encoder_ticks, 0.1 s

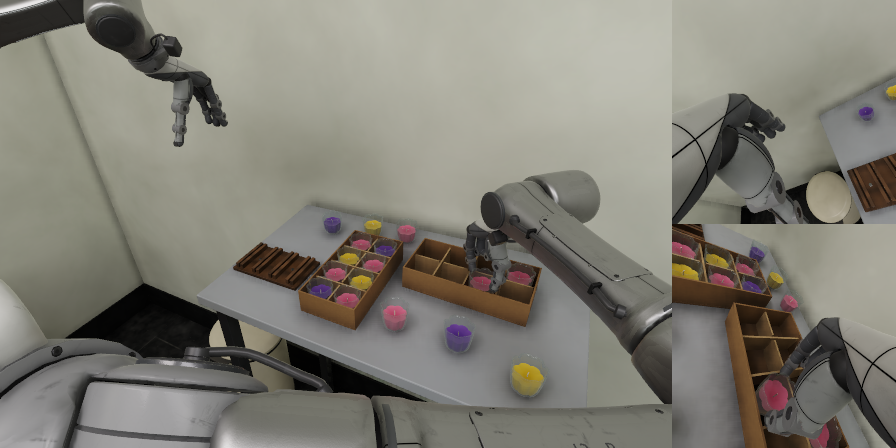R joints 35 76 -33 106 83 -56 -3, 639 -409 864, 0 0 -100, 80 59 0, 30, tips 13 17 134, 16 78 136, 7 48 70, -11 45 63. L joints 103 62 -72 97 -99 81 -121, 631 133 1114, 0 0 -100, -100 0 0, 104, tips 9 10 133, 25 -112 135, 6 -113 135, -11 -113 131. Torso joints 625. Base. Camera 13 -375 1339, 80 31 -52, 33 -94 -6
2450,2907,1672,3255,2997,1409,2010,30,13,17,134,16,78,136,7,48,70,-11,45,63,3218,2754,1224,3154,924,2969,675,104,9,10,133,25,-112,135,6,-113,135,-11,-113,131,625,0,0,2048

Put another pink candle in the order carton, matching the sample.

2450,2905,1671,3253,2994,1409,2010,29,13,17,134,17,79,136,7,48,69,-11,46,62,3218,2754,1224,3154,924,2969,674,104,9,10,133,25,-112,135,6,-113,135,-11,-113,131,625,0,0,2048
